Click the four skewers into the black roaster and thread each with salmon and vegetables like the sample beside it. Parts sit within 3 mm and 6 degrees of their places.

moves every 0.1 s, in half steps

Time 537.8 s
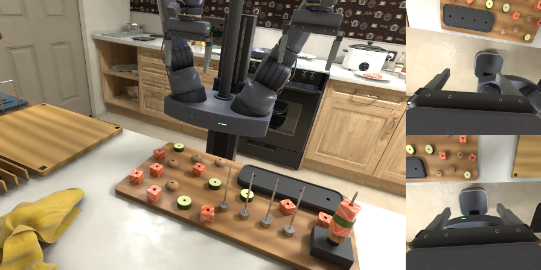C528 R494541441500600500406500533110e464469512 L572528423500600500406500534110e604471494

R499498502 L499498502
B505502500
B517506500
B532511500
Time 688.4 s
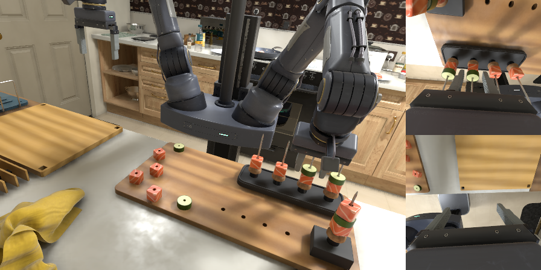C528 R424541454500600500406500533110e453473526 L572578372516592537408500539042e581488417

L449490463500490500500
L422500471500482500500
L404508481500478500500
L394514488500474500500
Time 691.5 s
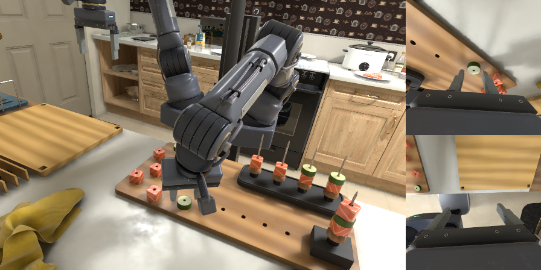C528 R424541454500600500406500533110e453473527 L501596362491591540403500478042e546515401

L502526501
L501516502
hold
L502500501500500500496
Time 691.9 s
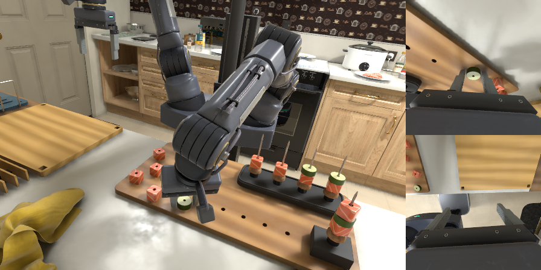C528 R424541454500600500406500533110e453473527 L501599362491591540403500478038e545517400

hold
L502498501500500500497
hold
L501498502500500500497
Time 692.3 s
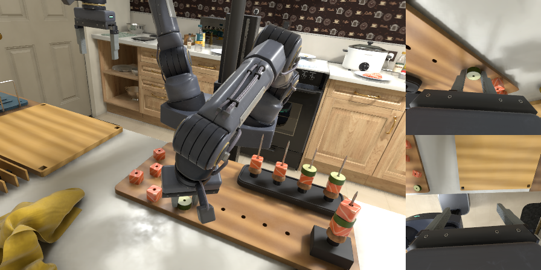C528 R424541454500600500406500533110e453473527 L501599362491591540403500478032e545517400

hold
L501498502500500500497
hold
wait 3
L509486495
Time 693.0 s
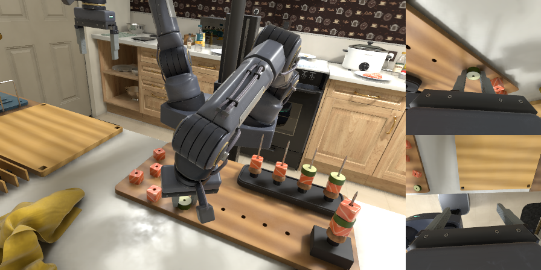C528 R424541454500600500406500533110e453473527 L501599362491591540403501478031e545517400

L519468488499504502500
L543446491499512502500
L566430503500518500500
L581426517500522500500
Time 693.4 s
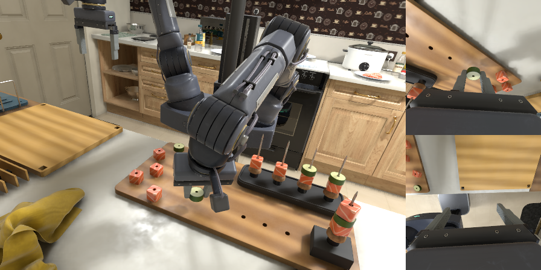C528 R424541454500600500406500533110e453473527 L509588360494591540401500485031e550511402

L588430530500526500500
L589436538502526499500
L590440542502528499500
L591442545499530498500
